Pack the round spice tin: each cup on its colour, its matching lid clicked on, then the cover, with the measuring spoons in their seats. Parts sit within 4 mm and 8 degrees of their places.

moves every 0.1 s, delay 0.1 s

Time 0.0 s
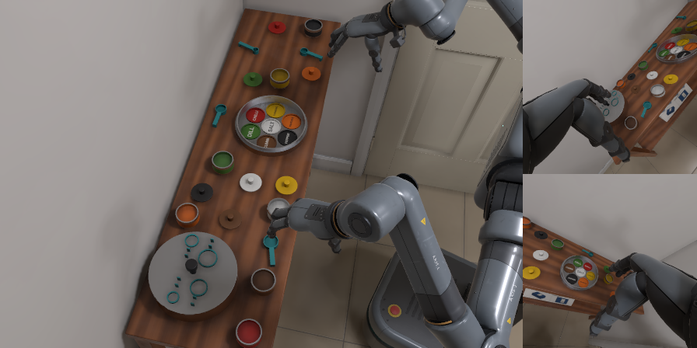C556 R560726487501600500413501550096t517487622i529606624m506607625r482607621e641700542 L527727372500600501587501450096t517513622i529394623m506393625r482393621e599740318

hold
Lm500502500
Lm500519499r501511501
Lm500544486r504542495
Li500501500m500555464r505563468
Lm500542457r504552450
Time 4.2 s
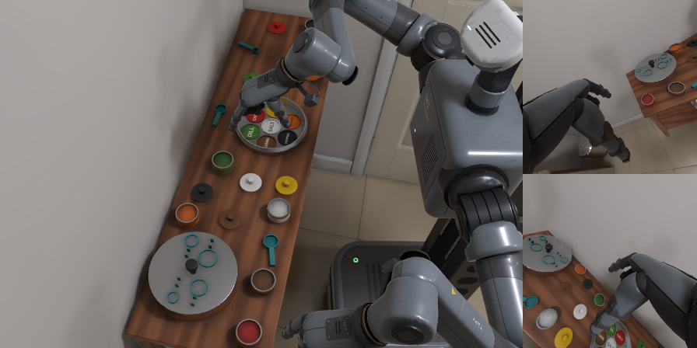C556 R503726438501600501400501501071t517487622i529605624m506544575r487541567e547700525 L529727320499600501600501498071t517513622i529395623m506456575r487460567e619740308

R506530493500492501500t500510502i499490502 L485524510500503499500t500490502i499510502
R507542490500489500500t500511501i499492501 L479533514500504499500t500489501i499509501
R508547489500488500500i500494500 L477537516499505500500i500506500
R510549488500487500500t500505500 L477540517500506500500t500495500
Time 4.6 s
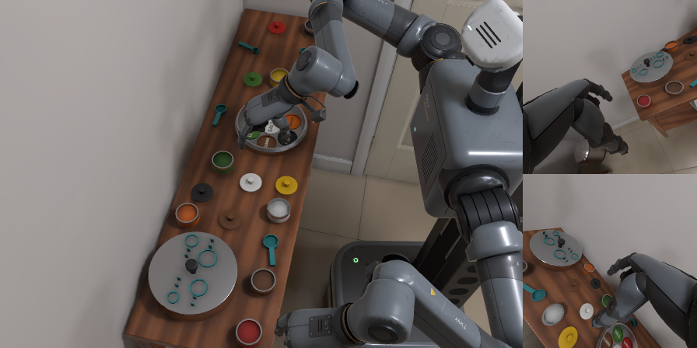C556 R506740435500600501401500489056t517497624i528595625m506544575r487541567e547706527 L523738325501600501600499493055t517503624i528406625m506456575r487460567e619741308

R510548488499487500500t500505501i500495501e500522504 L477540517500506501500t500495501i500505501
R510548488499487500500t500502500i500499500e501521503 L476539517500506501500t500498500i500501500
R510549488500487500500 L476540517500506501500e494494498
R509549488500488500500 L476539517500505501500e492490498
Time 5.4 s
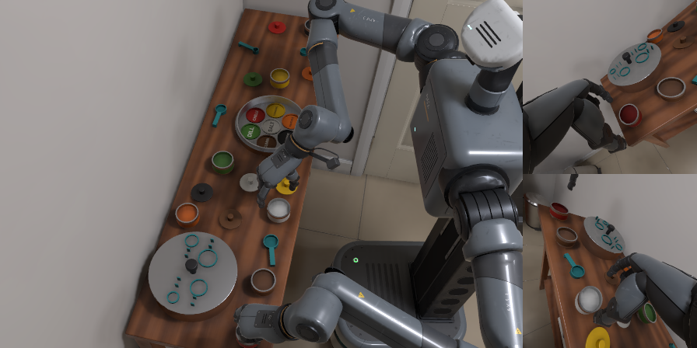C556 R514780425500600500412500453050t517501623i528592625m506544575r487541567e546726528 L502772340500600500597499476050t517499623i528409625m506456575r487460567e611738308

R501505499 L485524510500503501500
R501500500 L492512505
L498503502
hold
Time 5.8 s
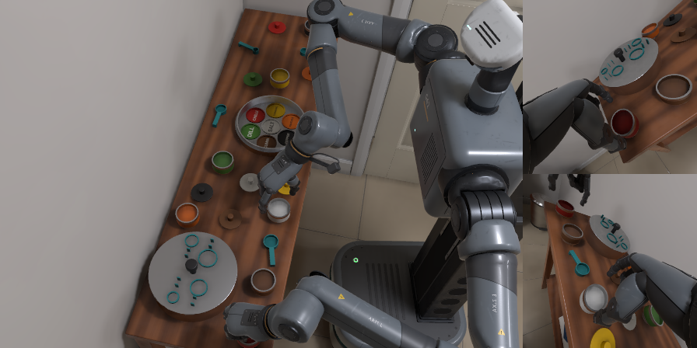C556 R515783424500600500413500451050t517501623i528592625m506544575r487541567e546728528 L496781343500600500596500473050t517499623i528409625m506456575r487460567e605740308

hold
R501500500500507500500
R502500501500514500500
R503499500500517500500
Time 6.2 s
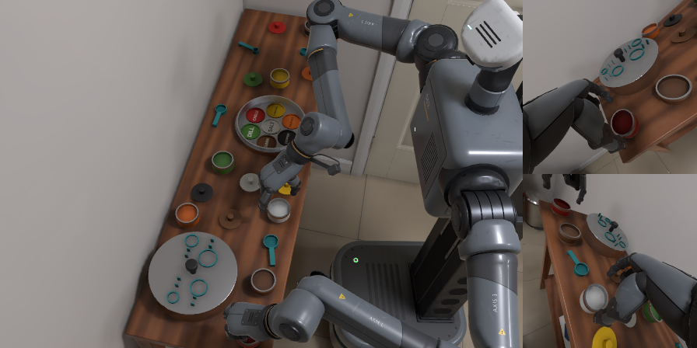C556 R515783424500600500409500458050t517501623i528592625m506544575r487541567e546729527 L496781343500600500596500473050t517499623i528409625m506456575r487460567e605740308

R503499500500517500500 L500500500
R502500500500510500500
R501500500500503500500
R500500501
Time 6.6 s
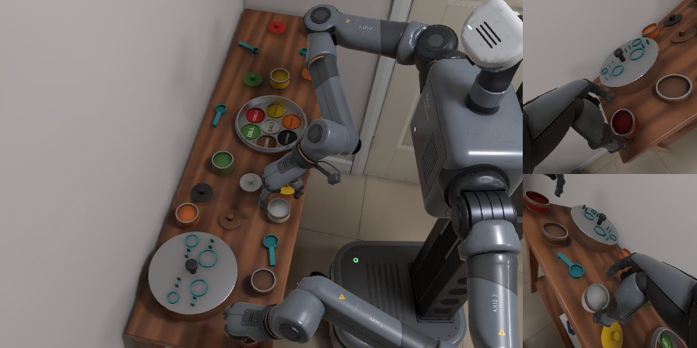C556 R516783424500600500403500475050t517501623i528592625m506544575r487541567e544731523 L496781343500600500596500473050t517499623i528409625m506456575r487460567e605740308

hold
R500502500t500504500i500498500
R499509501t500506500i500495500
R499517501
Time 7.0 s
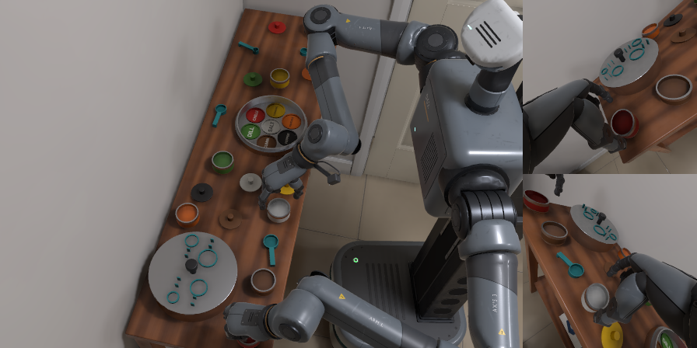C556 R516784424500600500403500476048t517503623i528590625m506544575r487541567e544731523 L496781343500600500596500473050t517499623i528409625m506456575r487460567e605740308

R500519501t500505500i500495500
R500516500t500505500i500495500
R500510500i500495500
R500505500t500503500i500495500
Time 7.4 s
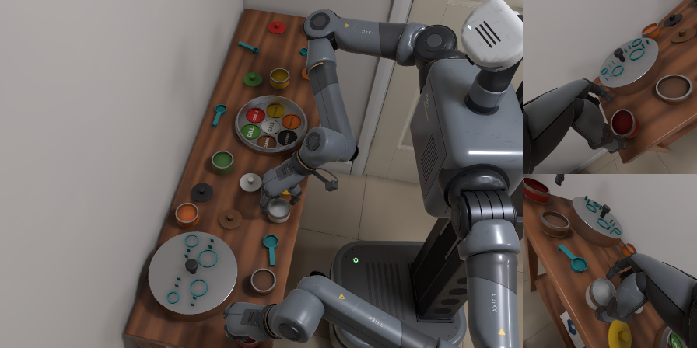C556 R516791425500600500403500475038t517510623i527584625m506544575r487541567e545735523 L496781343500600500596500473050t517499623i528409625m506456575r487460567e605740308

Rt500503500i500495500
R500501500t500499500i500499500
Rt500504500i500495500m500500499r500500499
Rt500511500i499489499m500500497r500500497
Rt501516499i499485498
Rm500500497r500500497
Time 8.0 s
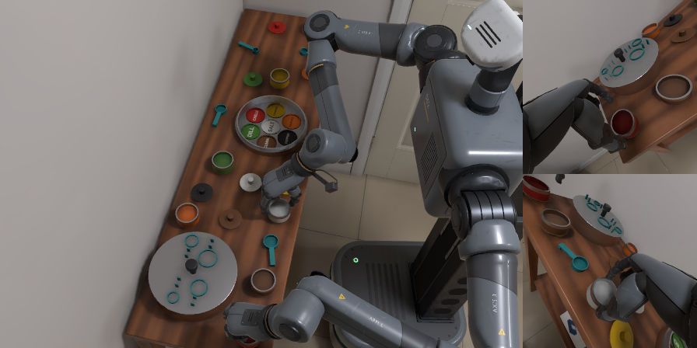C556 R516792425500600500403500475035t517511624i527580625m506544574r487541566e545736523 L496781343500600500596500473050t517499623i528409625m506456575r487460567e605740308

Rt502517498i499484497m500500497r500500497
R500498501m500500497r500500497
R500486504500502500500m500500497r500500497
R500473509500505500500m500500497r500500497
